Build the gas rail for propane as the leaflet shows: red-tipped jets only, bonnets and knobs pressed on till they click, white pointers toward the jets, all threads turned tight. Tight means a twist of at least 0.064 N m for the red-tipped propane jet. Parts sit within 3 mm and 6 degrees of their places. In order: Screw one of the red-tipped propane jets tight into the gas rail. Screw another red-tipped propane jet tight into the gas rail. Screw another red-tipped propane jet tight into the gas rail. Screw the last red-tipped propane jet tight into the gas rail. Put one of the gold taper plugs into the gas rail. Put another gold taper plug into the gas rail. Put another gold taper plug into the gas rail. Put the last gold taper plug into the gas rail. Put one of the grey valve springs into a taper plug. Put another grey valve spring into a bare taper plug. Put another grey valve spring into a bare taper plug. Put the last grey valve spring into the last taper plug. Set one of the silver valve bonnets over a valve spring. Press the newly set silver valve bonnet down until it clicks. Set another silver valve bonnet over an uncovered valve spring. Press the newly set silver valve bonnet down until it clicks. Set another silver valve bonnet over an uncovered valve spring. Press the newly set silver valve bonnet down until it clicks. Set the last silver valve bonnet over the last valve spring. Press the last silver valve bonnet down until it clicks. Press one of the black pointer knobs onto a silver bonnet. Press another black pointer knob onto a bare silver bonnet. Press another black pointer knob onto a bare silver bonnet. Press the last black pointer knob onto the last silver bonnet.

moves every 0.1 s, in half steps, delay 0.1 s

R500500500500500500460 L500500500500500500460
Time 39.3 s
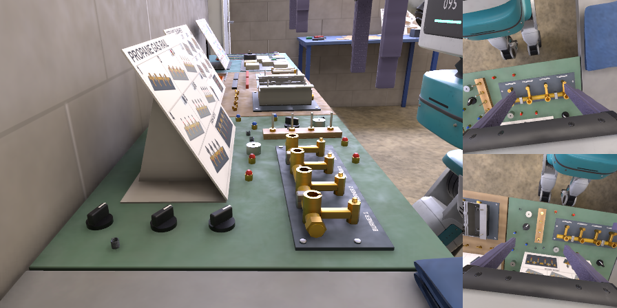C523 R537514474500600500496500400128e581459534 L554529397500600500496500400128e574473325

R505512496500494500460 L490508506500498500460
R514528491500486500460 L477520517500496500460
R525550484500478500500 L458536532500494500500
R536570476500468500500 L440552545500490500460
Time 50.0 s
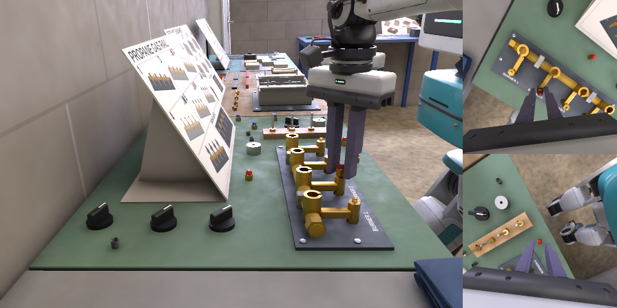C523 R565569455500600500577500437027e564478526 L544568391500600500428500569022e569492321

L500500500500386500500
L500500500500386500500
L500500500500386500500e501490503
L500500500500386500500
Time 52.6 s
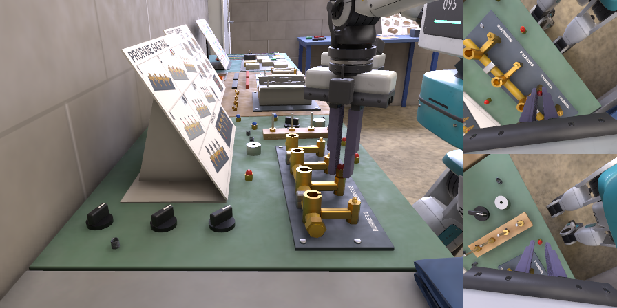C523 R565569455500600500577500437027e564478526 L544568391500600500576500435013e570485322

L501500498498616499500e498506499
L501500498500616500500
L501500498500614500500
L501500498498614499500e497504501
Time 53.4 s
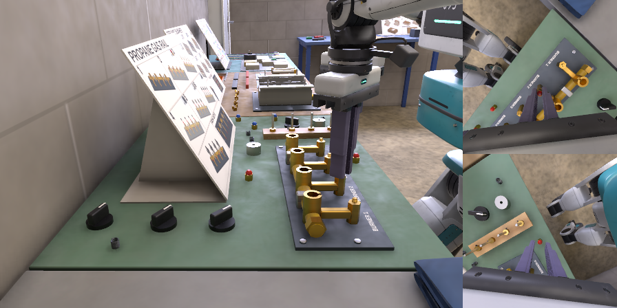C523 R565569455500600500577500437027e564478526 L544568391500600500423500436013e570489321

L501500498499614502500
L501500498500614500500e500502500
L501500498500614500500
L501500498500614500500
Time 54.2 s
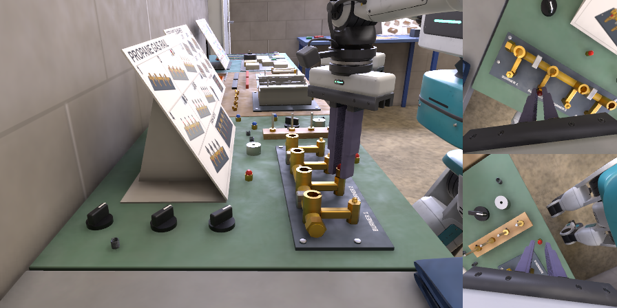C523 R565569455500600500577500437027e564478526 L544568391500600500450500587013e569492321

L501500498500614500500
L501500498500614500500e500504500
L501500498498614499500
L501500498500614500500e500504500
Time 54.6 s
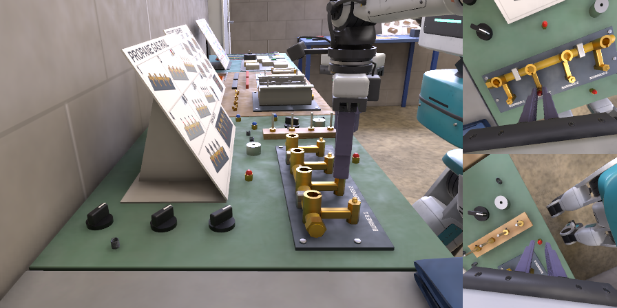C523 R565569455500600500577500437027e564478526 L544568391500600500545500589013e569494321

L501500498500606500510
L501500498500564500509
L501500498500522500500
hold
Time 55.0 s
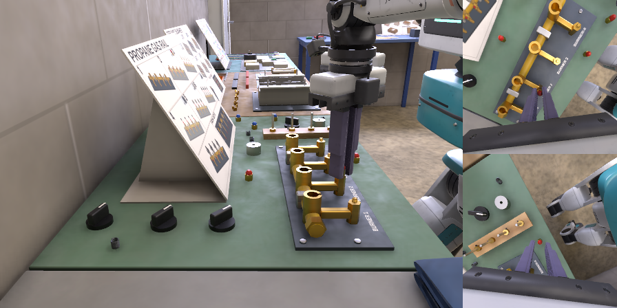C523 R565569455500600500577500437027e564478526 L544569391500600500583500556013e569494320

hold
hold
L499500502500492500500
L499500502500452500500
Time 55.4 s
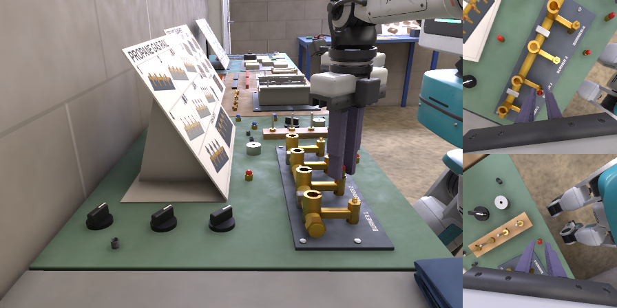C523 R565569454500600500577500437027e564478526 L544569391500600500582500558022e569494320

L500500500500408500500e500488504
L500500500500390500500
L500500500500386500500
L500500500500386500500
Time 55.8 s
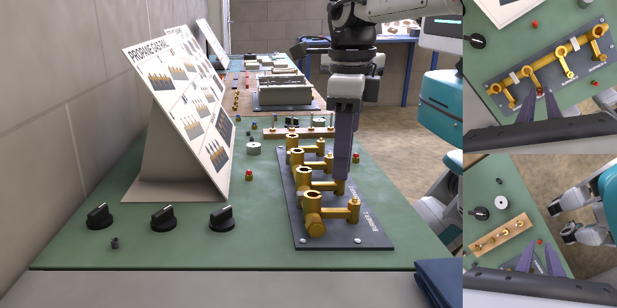C523 R565569455500600500577500437027e564478526 L544569391500600500528500596022e569493321

L500500500500386500500e501488503
L500500500500386500500
L500500500500386500500
L500500500500386500500
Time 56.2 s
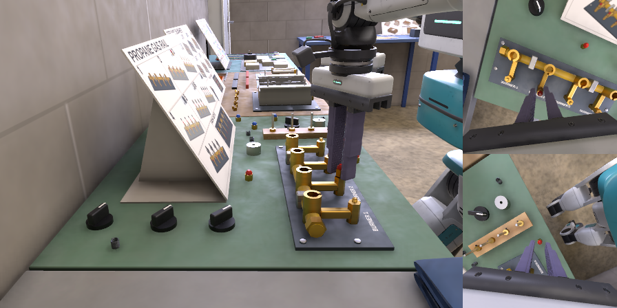C523 R565569455500600500577500437027e564478526 L544569391500600500444500583022e569492321

L500500500500388500500e500488504
L502500501498388499500
L502498501500386500500
L500500500500386500500
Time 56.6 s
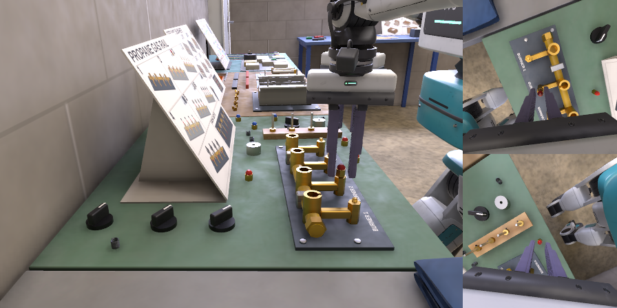C523 R565569455500600500577500437027e564478526 L544569391500600500401500511022e569490321

L498500499500386500500e499494502
L500500500500386500500
L500500500500386500500e502490501
L500500500500388500500
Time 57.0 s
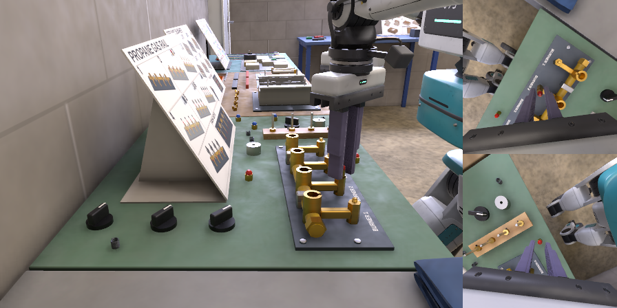C523 R565569455500600500577500437027e564478526 L544569391500600500428500431022e569489322

L500500500500388500500
L500500500500386500500e502490501
L500500500500386500500
L500500500500386500500
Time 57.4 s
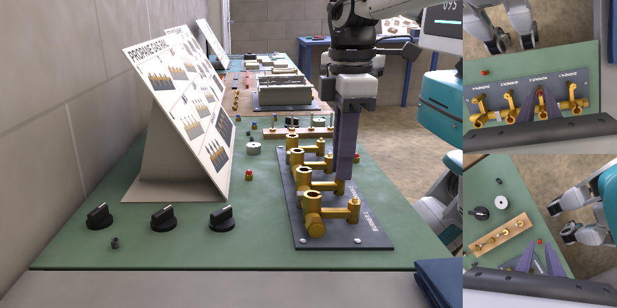C523 R565569454500600500577500437027e564478526 L544569391500600499506499400022e570487322

L500500500502386501500e502492501
L500500500502386501500
L500500500500396500500
L500500500500436500500e501492503
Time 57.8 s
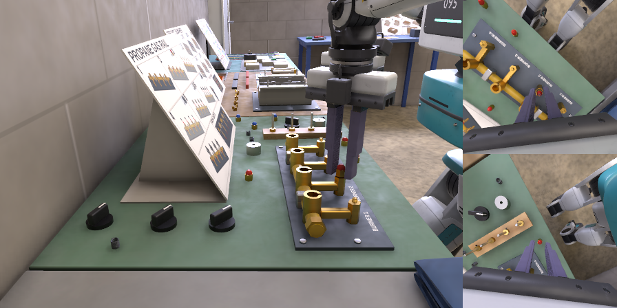C523 R565569455500600500577500437027e564478526 L544569391500600500580500440022e570486322

L500500500500478500478
hold
hold
hold
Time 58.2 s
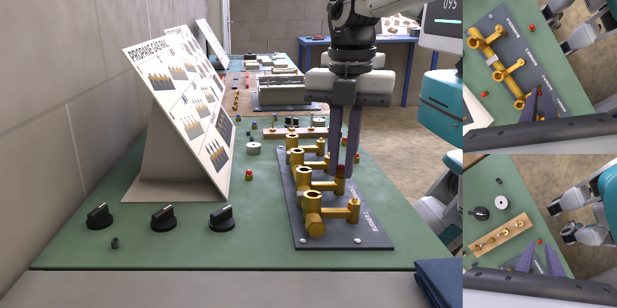C523 R565569455500600500577500437027e564478526 L544569391500600500590500456013e570485323

hold
hold
L501500498500548500500
L501500498500596500500
L501500498500612500500e500504500
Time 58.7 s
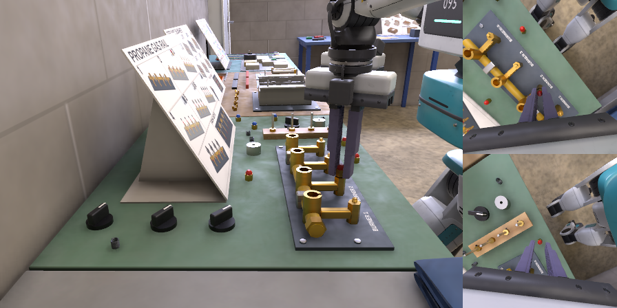C523 R565569455500600500577500437027e564478526 L544569391500600500569500427013e570486322

L501500498498614499500
L501500498498614499500
L501500498500614500500
L501500498500614500500e500504500
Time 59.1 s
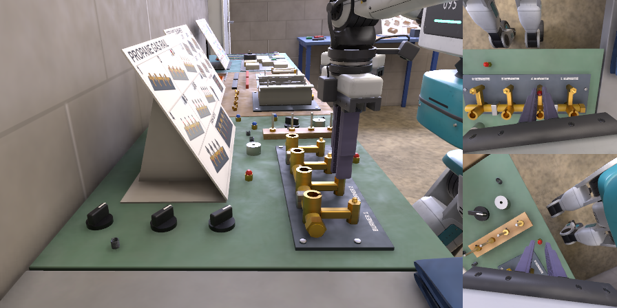C523 R565569455500600500577500437027e564478526 L544569391500600500499500400013e570487322

L501500498498614499500
L501500498498614499500
L501500498500612500500e500504500
L501500498500612500500
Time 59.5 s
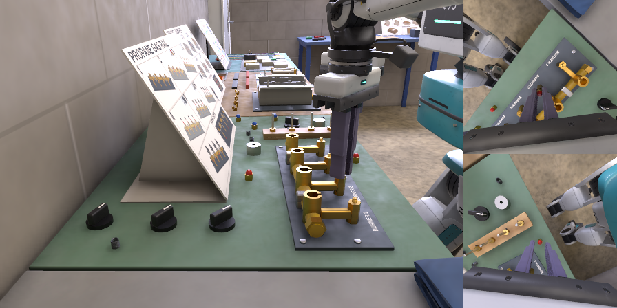C523 R565569454500600500577500437027e564478526 L544569391500600500423500436013e569489322

L501500498498614499500
L501500498500614500500
L501500498500614500500e500502500
L501500498500614500500
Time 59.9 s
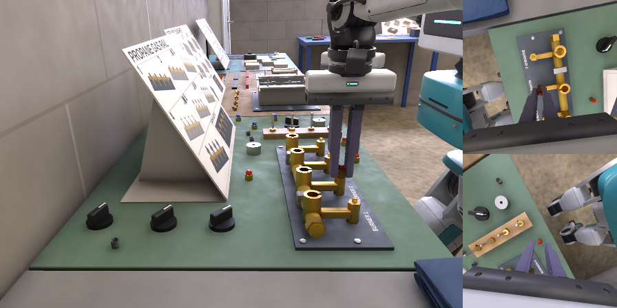C523 R565569455500600500577500437027e564478526 L544569391500600500402500518013e569491321

L501500498500614500500
L501500498499614502500e499502502
L501500498499612502500
L501500498500612500500
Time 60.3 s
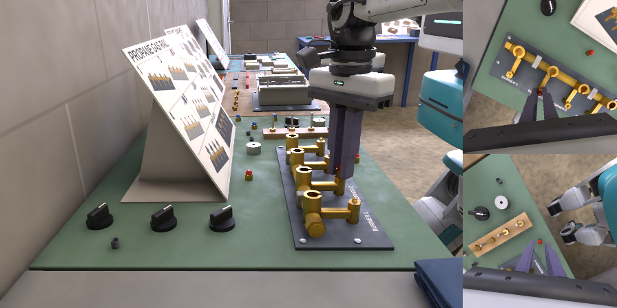C523 R565569455500600500577500437027e564478526 L544569391500600500451500587013e569492321

L501500498498614499500
L501500498498614499500e497504501
L501500498500614500500
L501500498500614500500e500502500
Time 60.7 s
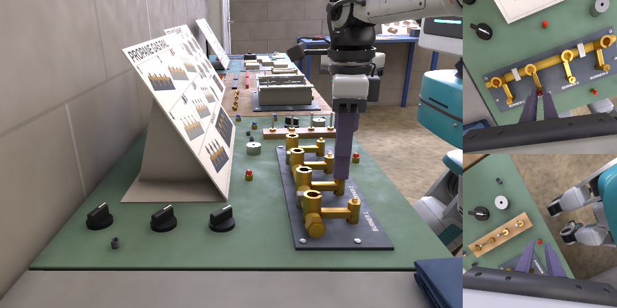C523 R565569455500600500577500437027e564478526 L544569391500600500535500594013e569493321

L501500498498606499510
L501500498500564500509
L501500498500522500500
hold
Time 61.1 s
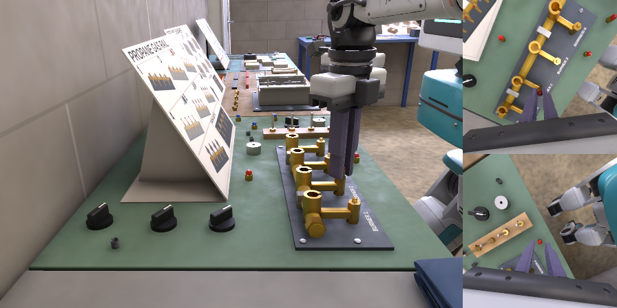C523 R565569455500600500577500437027e564478526 L544569391500600500583500556013e569494320

hold
hold
L499500502500492500500
L499500502500454500500
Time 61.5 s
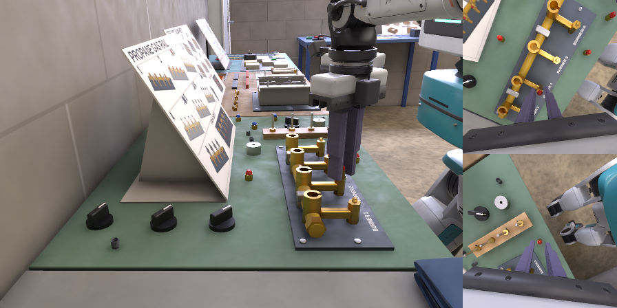C523 R565569454500600500577500437027e564478526 L544569391500600500582500557022e569494320

L500500500500412500500e501490503
L500500500500394500500
L500500500500390500500
L500500500500390500500e500494500
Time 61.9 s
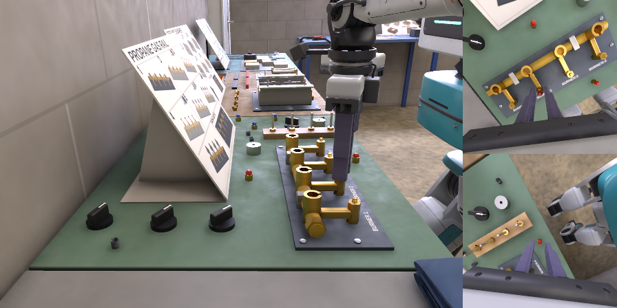C523 R565569454500600500577500437027e564478526 L544569391500600500531500595022e569493321

L500500500500392500500
L500500500500392500500
L500500500500392500500e501492503
L500500500499390502500
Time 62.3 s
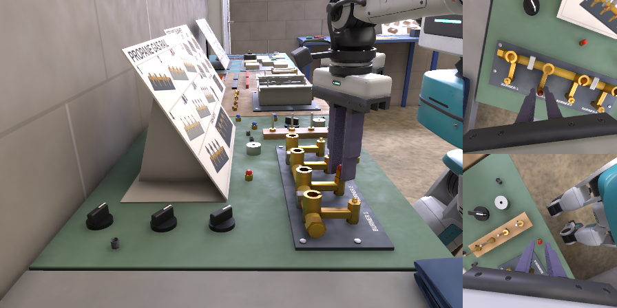C523 R565569455500600500577500437027e564478526 L544569391500600500450500587022e569493321

L502500501500390500500
L500500500500392500500e499494502
L500500500500392500500
L500500500500392500500
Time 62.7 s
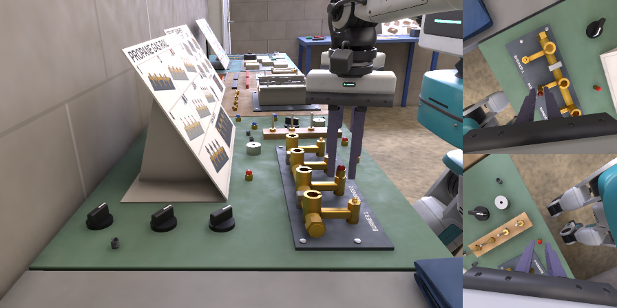C523 R565569454500600500577500437027e564478526 L544569391500600500402500521022e569491321

L500500500500390500500e501490503
L500500500500390500500
L500500500500392500500
L500500500500392500500e500494500
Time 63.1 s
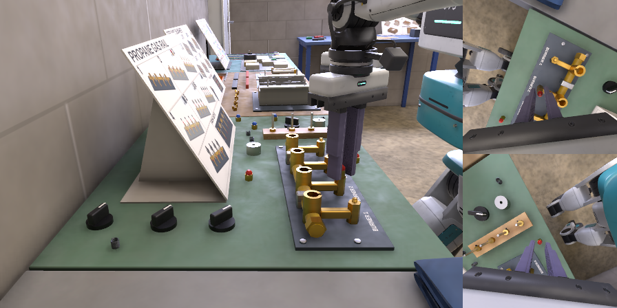C523 R565569455500600500577500437027e564478526 L544569391500600500426500433022e569490322

L500500500500390500500
L500500500500390500500e502490501
L500500500500400500500
L500498500500438500500
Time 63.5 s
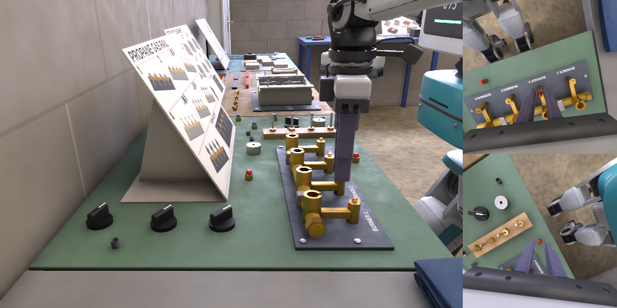C523 R565569455500600500577500437027e564478526 L544569391500600499489499401022e569488322

L500500500500478500478
hold
hold
hold
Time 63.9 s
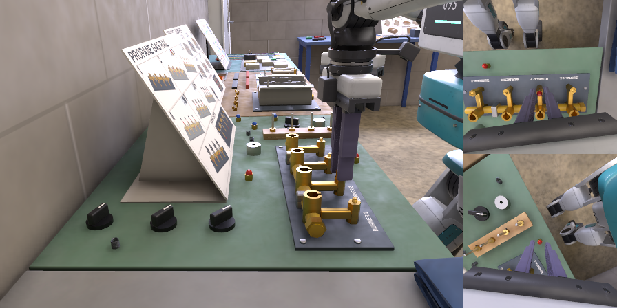C523 R565569454500600500577500437027e564478526 L544569391500600499508499400022e569488322

hold
hold
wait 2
L501500498500542500500
L501500498500586500500e501502498
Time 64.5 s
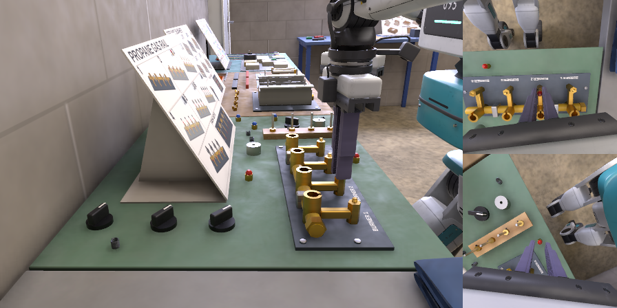C523 R565569455500600500577500437027e564478526 L544569391500600500503500400013e569488322

L501500498500600500500
L500500500500600500500
L500500500498600499500e498504499
L500500500500600500500
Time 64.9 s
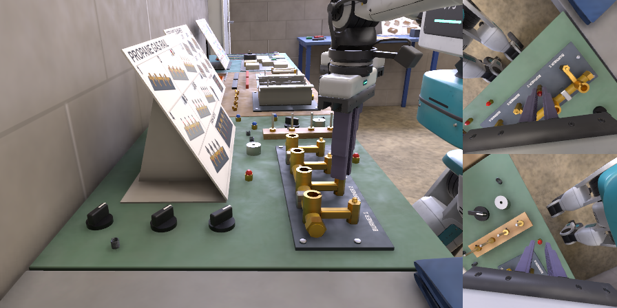C523 R565569454500600500577500437027e564478526 L544569391499600500433500425013e569489322

L501500498500600500500
L501500498498600499500e499500502
L500500500498600499500
L502500501500600500500
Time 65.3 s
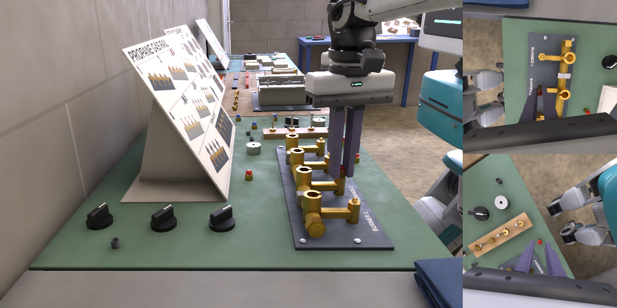C523 R565569455500600500577500437027e564478526 L544569391500600500400500493013e569490321

L502500501500600500500
L503500499498600499500e498504499
L503500499500600500500
L503500499500594500500
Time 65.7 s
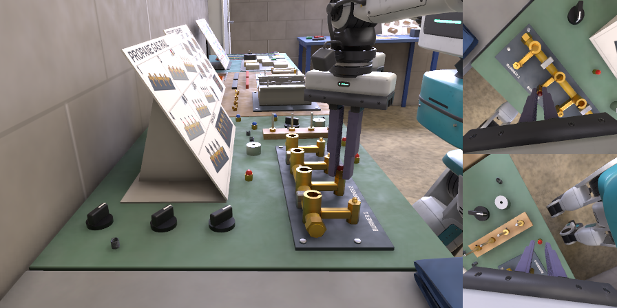C523 R565569455500600500577500437027e564478526 L544569391500600500423500564013e569492321

L503500499498558499500e499496502
hold
hold
L503500499500500500500
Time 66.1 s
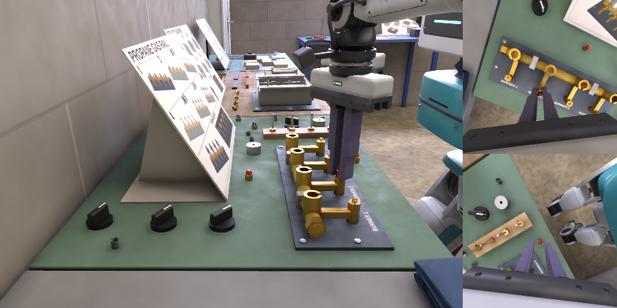C523 R565569455500600500577500437027e564478526 L544569391499600500450500587013e569492321

hold
L503500499498502499500
L503500499498512499500
L503500499500522500500
L503500499500528500500
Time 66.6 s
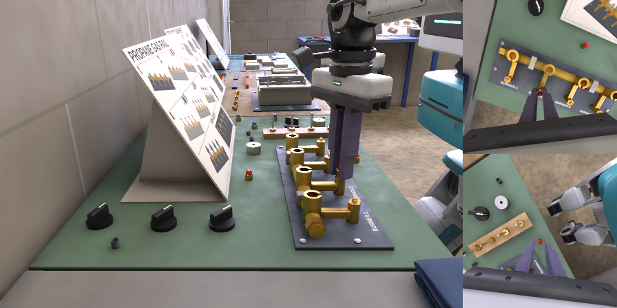C523 R565569455500600500577500437027e564478526 L544569391499600500456500590013e569492321

L503500499498530499500
L503500499498528499500
L503500499500528500500
L503500499500530500500
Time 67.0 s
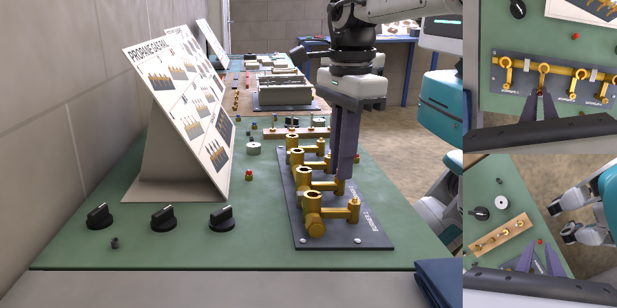C523 R565569455500600500577500437027e564478526 L544569391499600500480500598013e569493321

L503500499498528499500
L503500499498522499500
L500500500500492500500
hold
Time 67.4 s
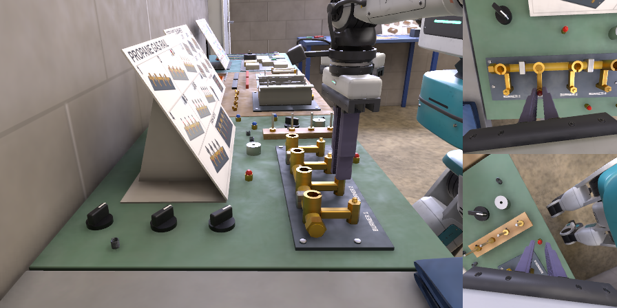C523 R565569455500600500577500437027e564478526 L544569391499600500488500599013e569493321

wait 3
L498500499500500500510
R500504500 L498496499
R500522500 L498482499
R500538500 L500464496500500500512
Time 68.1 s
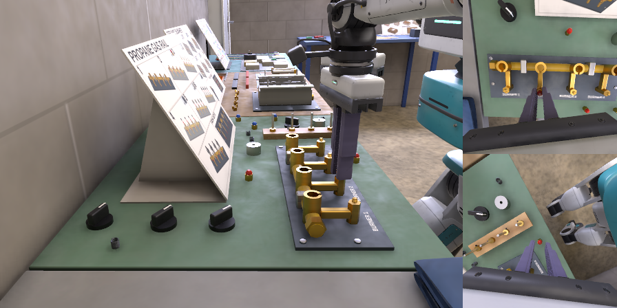C523 R565570455500600500577500437027e564479526 L544569391500600500486500599014e569493321

R500538500 L505454473
R500530500 L508448447
R499518497 L510444431
R500510500499500502472 L510444426e562492456
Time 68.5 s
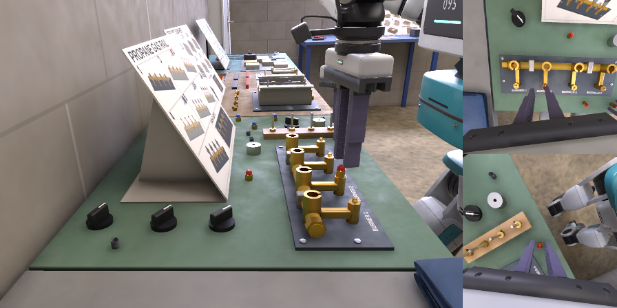C523 R565577455500600500577500437027e562483524 L545559385499600500486500599026e575491316

L511450433e556494464
L508458443e544500474
R500500500 L504472459
L504484475
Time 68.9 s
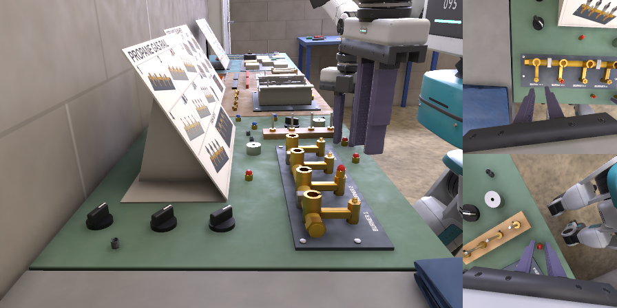C523 R565579454500600500577500437017e561483524 L546548370499600500486499599026e587490307

L502492488
hold
hold
L499500502
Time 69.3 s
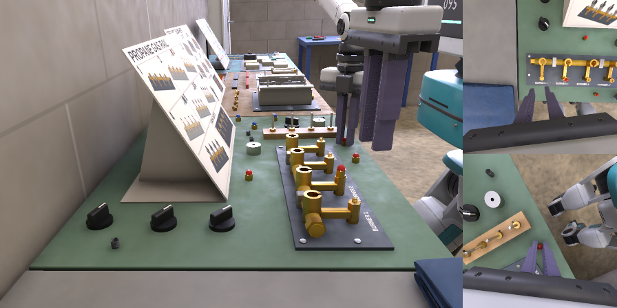C523 R565579454500600500577500437013e561483524 L547546367500600500486500599026e590491306

hold
hold
R497484496
R491466491500498500500
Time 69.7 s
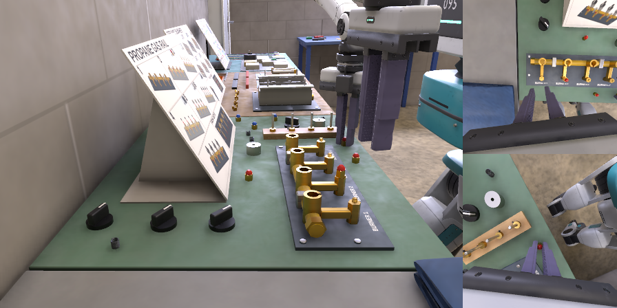C523 R565579454500600500577500437013e561483524 L547546367500600500486500599026e589491306

R477458476501494498500
R460456460501492498500
R449458447500490500500e491482454
R444462443499490502500
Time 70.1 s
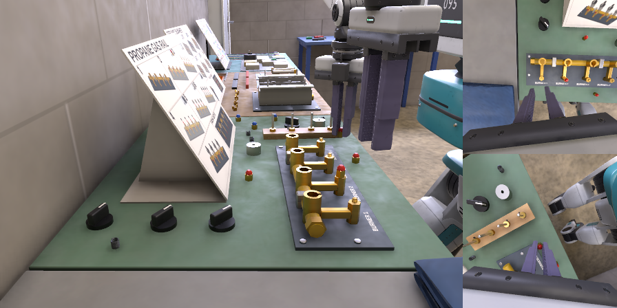C523 R559570449501600500580500440013e561480521 L547546367500600500486500599026e589491306

R447468446499492502500
R456476456500492500500
R468484467
R479490480499498502500
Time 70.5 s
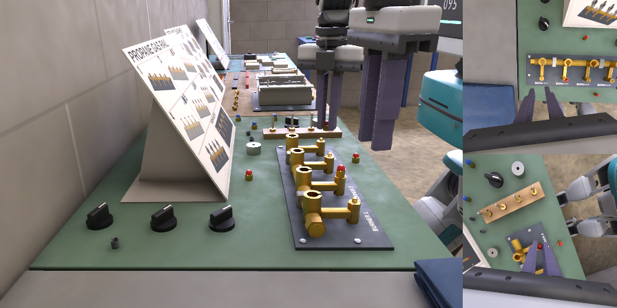C523 R548563438501600500584500445013e558479510 L547546367500600500486500599026e589491306

R491494491499498502500
hold
hold
hold
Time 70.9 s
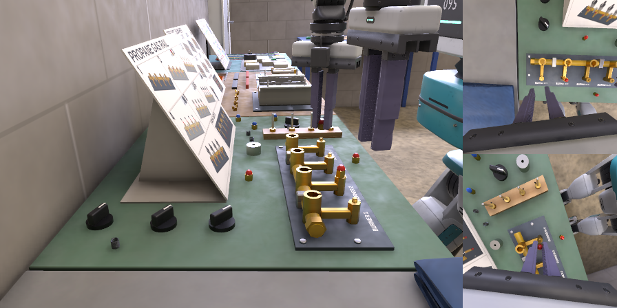C523 R545561435500600500585500447013e558479508 L547546367500600500486500599026e589491306

hold
R500508504
R499518506
R502522505
R504520502
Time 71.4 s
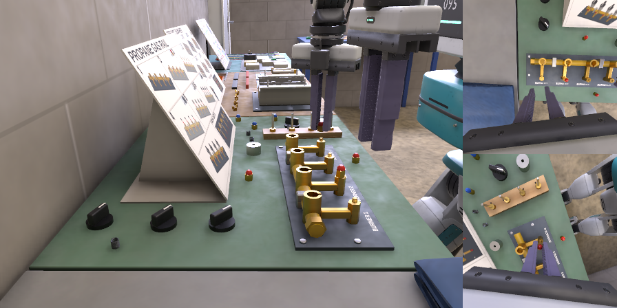C523 R545563436500600500584500447013e558480508 L547546367500600500486500599026e589491306

R502518501
R500514500
R500510500
R500506500
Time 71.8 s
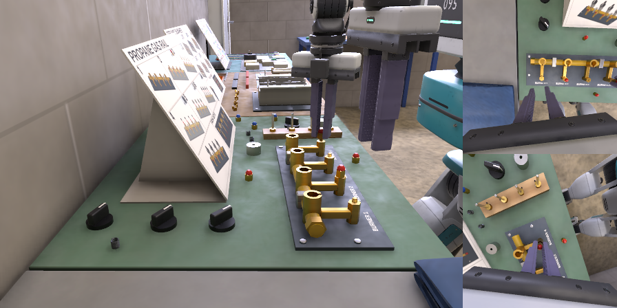C523 R546567436500600500584500447013e557482509 L547546367500600500486500599026e589491306

hold
hold
R497504501500546500500e503488495
R497504501500592500500
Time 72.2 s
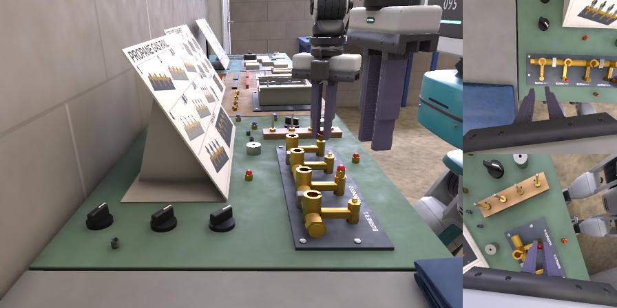C523 R546568436500600500582500443013e557482508 L547546367500600500486500599026e589491306

R497504501500608500500
R497504501500610500500e507478490
R497504501500610500500
R497504501500610500500
